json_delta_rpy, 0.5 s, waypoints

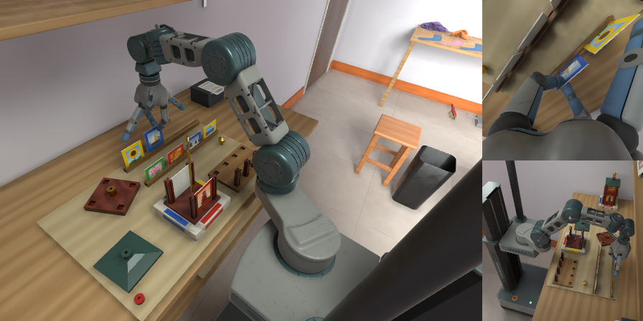R 667 -50 113, 0 3 -100, 100 6 0, 0, tips 0 -8 157, 126 0 136, 0 8 156, -124 0 137. Base. Camera 31 381 655, 40 -61 -68, -80 -60 8

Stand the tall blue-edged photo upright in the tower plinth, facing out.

{"arm": {"position": {"x": -135.2, "y": 77.2, "z": 96.5}, "rotation": {"roll": -1.7, "pitch": -0.2, "yaw": -30.3}, "thumb": {"thumb_x": 0.0, "thumb_y": 5.5, "thumb_z": -2.8}, "index": {"index_x": -0.1, "index_y": 0.0, "index_z": 0.1}, "middle": {"middle_x": 0.0, "middle_y": -9.1, "middle_z": -5.4}, "ring": {"ring_x": -1.3, "ring_y": 0.0, "ring_z": -1.3}}}
